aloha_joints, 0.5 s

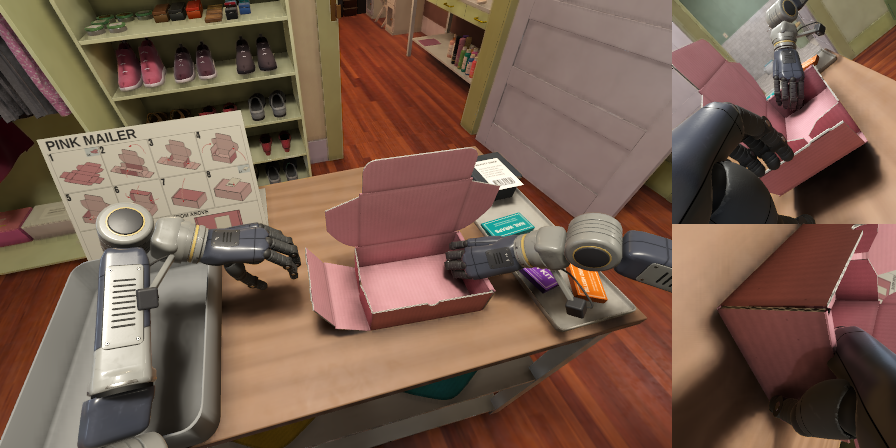R joints 62 69 -99 108 68 -42 -58, 495 -137 22, 61 -8 -79, -1 99 -11, 5, tips 16 49 123, 20 70 124, 4 69 124, -13 67 121, -28 69 109. L joints 56 62 -53 69 112 -104 -75, 474 253 128, -1 -40 -92, 2 92 -40, 49, tips 15 -11 125, 21 -75 126, 4 -75 125, -13 -75 122, -28 -77 109. Torso joints 510. Base. Camera 154 183 584, 68 -8 -73, -18 -98 -5
[0.975, 1.089, -0.924, 1.200, 1.952, -1.808, -1.316, 0.51, 0.015, -0.011, 0.125, 0.021, -0.075, 0.126, 0.004, -0.075, 0.125, -0.013, -0.075, 0.122, -0.028, -0.077, 0.109, 1.087, 1.206, -1.726, 1.887, 1.183, -0.742, -1.007, 0.05, 0.016, 0.049, 0.123, 0.020, 0.070, 0.124, 0.004, 0.069, 0.124, -0.013, 0.067, 0.121, -0.028, 0.069, 0.109, 0.510, 0.000, 0.000, 0.000]

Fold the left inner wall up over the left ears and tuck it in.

[0.970, 1.048, -0.924, 1.144, 1.947, -1.822, -1.385, 0.33, 0.015, -0.027, 0.123, 0.021, -0.068, 0.125, 0.004, -0.071, 0.125, -0.013, -0.075, 0.122, -0.028, -0.076, 0.109, 1.094, 1.188, -1.751, 1.878, 1.147, -0.720, -1.023, 0.00, 0.017, 0.063, 0.117, 0.021, 0.066, 0.124, 0.004, 0.066, 0.124, -0.013, 0.067, 0.121, -0.028, 0.069, 0.109, 0.510, 0.000, 0.000, 0.000]
